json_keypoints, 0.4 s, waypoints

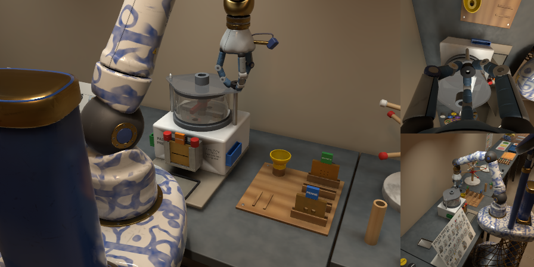R 477 -162 260, -1 0 -100, -81 59 1, 23, tips 0 -19 147, 18 9 146, -17 10 146. Base. Camera -509 -299 654, 85 21 -48, 23 -97 -2
{"arm": {"points": [478.3, -162.3, 380.0, 494.8, -175.0, 259.9, 460.0, -149.8, 260.2], "thumb": [0.0, -18.8, 147.0], "index": [18.0, 8.7, 146.4], "middle": [-17.0, 9.9, 146.4]}, "base": [0.0, 0.0, 0.000]}

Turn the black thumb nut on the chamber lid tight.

{"arm": {"points": [477.2, -162.0, 380.1, 494.7, -175.7, 260.0, 458.6, -148.0, 260.2], "thumb": [0.0, -19.9, 147.0], "index": [19.0, 8.7, 146.4], "middle": [-18.6, 11.0, 146.8]}, "base": [-0.1, -0.1, -0.001]}
